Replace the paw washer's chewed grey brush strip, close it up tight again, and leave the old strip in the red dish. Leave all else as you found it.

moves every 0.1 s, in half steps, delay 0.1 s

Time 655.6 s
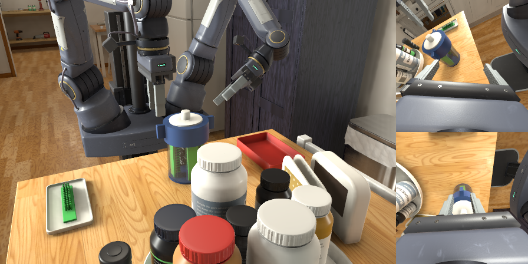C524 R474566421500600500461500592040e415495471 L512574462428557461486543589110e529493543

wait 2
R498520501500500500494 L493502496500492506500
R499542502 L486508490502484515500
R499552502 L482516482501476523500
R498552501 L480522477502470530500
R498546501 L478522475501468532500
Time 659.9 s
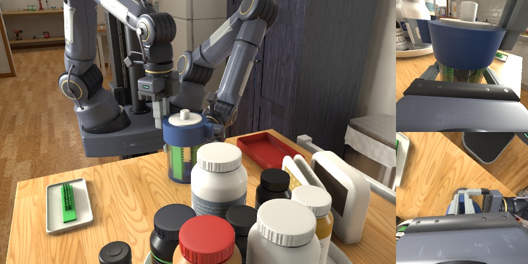C524 R474581435499600500543500590011e422492484 L488595424452513413412500548098e542518500

R490500464500438500500
R494500457500426500500
R499500454498418499500
R509500450499414498500
R514500452501412498500
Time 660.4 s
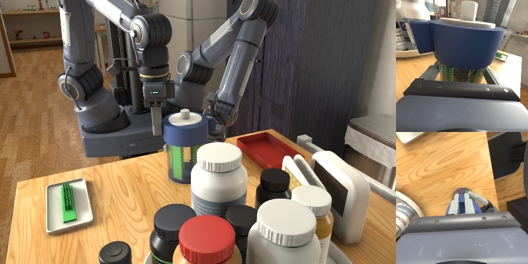C524 R473581424499600500481500598011e421494477 L488595424451513414413500549098e542518500

R524500455500412500500
R530500461498414499500
R535500467501414498500
R542500473501412498500
R546500480501414498500
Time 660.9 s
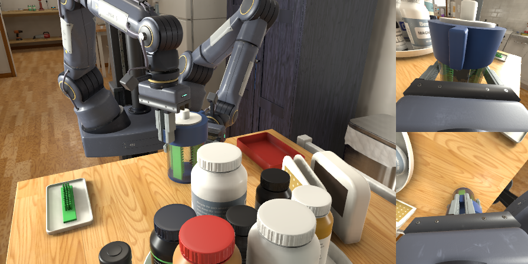C524 R480581413500600500416500554011e424500466 L488595424451513414413500549098e542518500

R548500487500414500500
R550500494501414498500
R549500502501414498500
R547498510500414500500
R547498518500412500500
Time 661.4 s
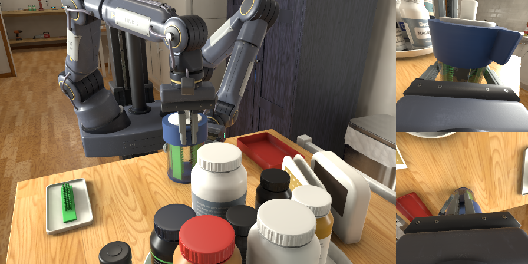C524 R493580411500600500402500478011e431508459 L487595424451512414413499549098e542518500

R543498525501414498500
R539498530501414498500
R533498537500416500500
R526498539500420500500
R518500539500428500500 L498498501501500498500
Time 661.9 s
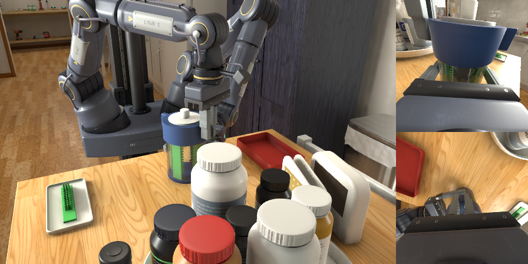C524 R504580419500600500448500415011e436511457 L488595424451512414413499549098e543519500

R511500534500438500500
R506500529500450500500
R502500521500462500515
R500500513500478500500
hold
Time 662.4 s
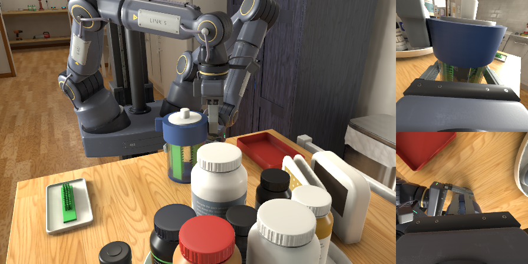C524 R506580426500600500493500400011e435511458 L488595424451512414413499549098e542519500

R498500501
hold
hold
hold
hold
R498474501501500498518
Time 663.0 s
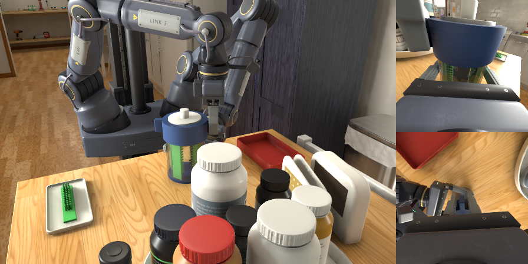C524 R506580426500600500494500400026e435511458 L487595424451512414413500549098e542518500

R498448501501506498500
R489436503500528500500
R480438504499554502500
R472452502500576500500
R470468503500592500500
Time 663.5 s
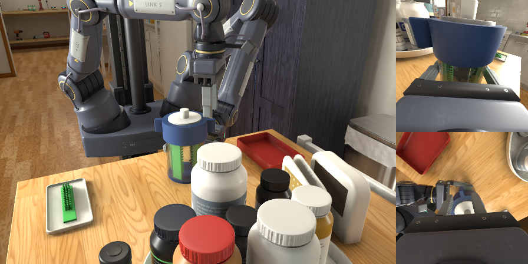C524 R504567426500600500467500405044e434507461 L487595424451512414413500549098e542518500

R468486503500598500500
R470494503500596500500
R470498503500598500500
R470498502500598500500
R472498502500596500500
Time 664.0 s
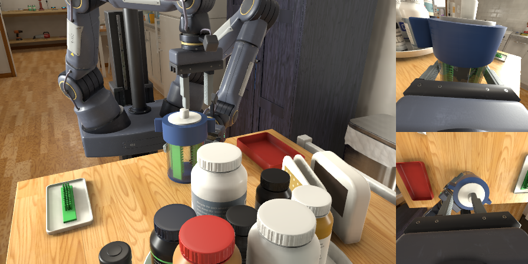C524 R496565427500600500406500466044e429501467 L487595424451512414413500549098e542518500

R472498504500596500500
R474500505500596500500
R476502503500598500500
R485506502500598500500e498494512
R493508502500596500500
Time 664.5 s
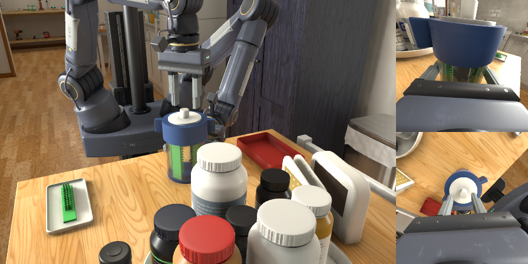C524 R490565427500600500415500553044e426497472 L487595424451512414413500549098e542518500

R498510501500596500500
R499512502500598500500
R498512501498598499500
R498510501498596499500
R499510502500592500500
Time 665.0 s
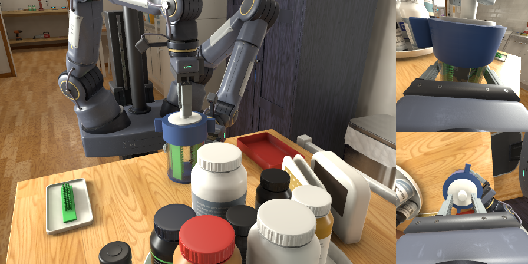C524 R489568427500600500488500599044e429497476 L487595424451512414413500549098e542518500

R499510502500586500500
R498508501500568500500
R498504501500548500460
R498502501500526500460
R498500501500508500460
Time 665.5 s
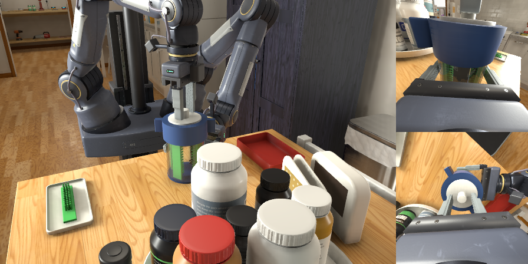C524 R489571427500600500548500587044e433497480 L487595424451512414413500549098e542518500

hold
R498498501498500499460
hold
hold
hold
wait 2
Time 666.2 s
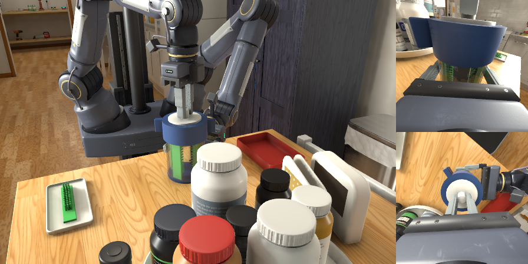C524 R489571427500600500550500587020e433497480 L487595424451512414413500549098e542518500

R498498501500480500500
R498498501500460500500
R498498501500442500500
R498498501500430500500
R498498501500418500500
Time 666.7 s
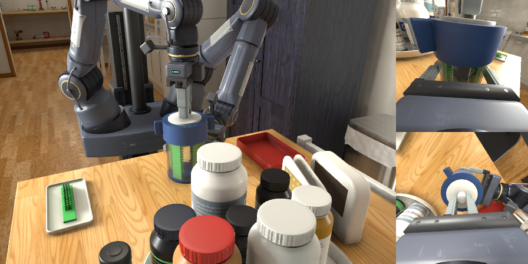C524 R489571427500600500519500598020e432497479 L488595424451512414413500549098e542518500

R498498501500406500500
R498498501500402500500
R498498501500402500500
R498498499500404500500
R498498499500402500500
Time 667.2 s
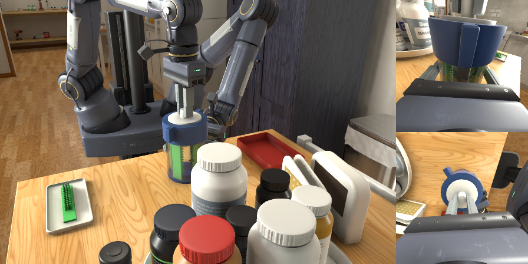C524 R489570427500600500437500578020e428497474 L488595424451513414413499549098e542518500

R498498499500404500500
R498498499498402499500
R498498499498400499500
R498498499500400500500
R500498500500400500500
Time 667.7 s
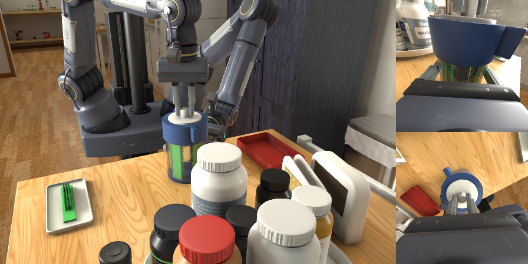C524 R489570428500600500400500499020e424498469 L488595424451513414413499549098e542518500

R500498500498400499500
R500498500498402499500
R500498500500402500500
R500498500500402500500
R500498500498402499500
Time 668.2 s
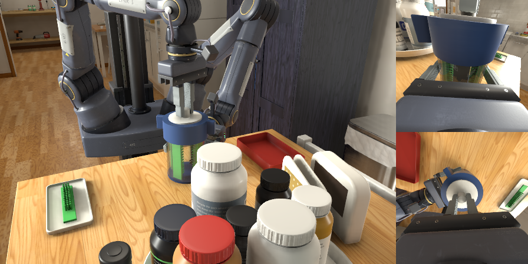C524 R489570427500600501440500420020e421500464 L488595424451512414413499549098e542518500

R499498502498400499500
R499498502498400499500
R499498502500400500500
R502496501500402500500
R501496502500400500500
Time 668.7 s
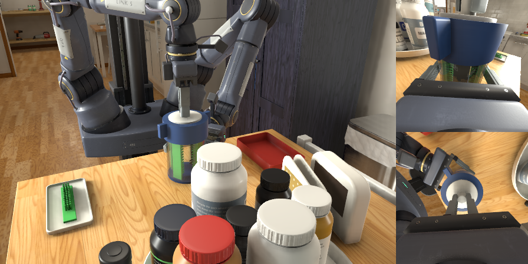C524 R489570427500600501527501404020e418502460 L488595424451512414413499549098e542519500

R501496502498402499500e492516477
R499498502498400499500
R499496502501402498500
R499496502500402500500
R501496502500402500500
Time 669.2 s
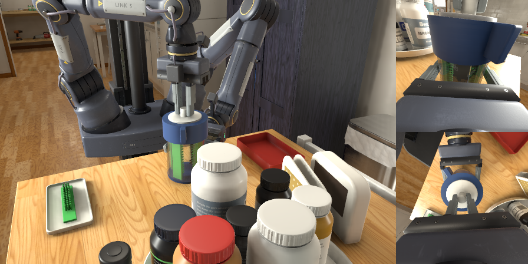C524 R489570427500600500592500462020e416506455 L488595424451512414413499549098e542518500

R499496504500400500500
R499496502501400498500
R499496502501412498500
R499496502500426500500
R499494504500440500500
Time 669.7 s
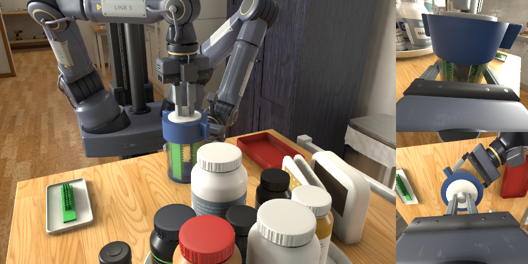C524 R489569427500600500589500545020e415509450 L488595424451512414413500549098e542518500

R497494503500456500500
R498496501500476500500
hold
hold
hold
R499474502
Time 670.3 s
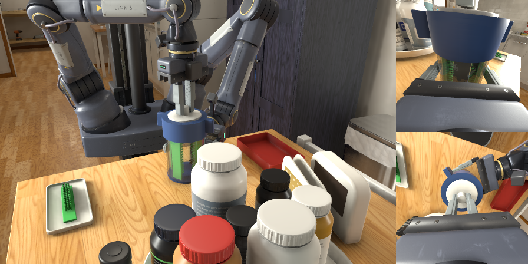C524 R489569427500600500574500567020e414510449 L487595424451513414413500549098e542518500

R498450501
R487442500500508500500
R472450496500520500500
R448470486500540500500
R425490480500556500500 L498498501500500500512
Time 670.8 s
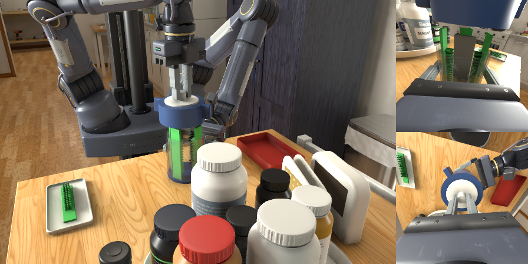C524 R488560427500600500577500564020e413508452 L487595424451512414413500549098e542518500

R411500477500566500500
R408502479500570500500
R418506480500568500500
R424516481500570500500
R441536487499568502500
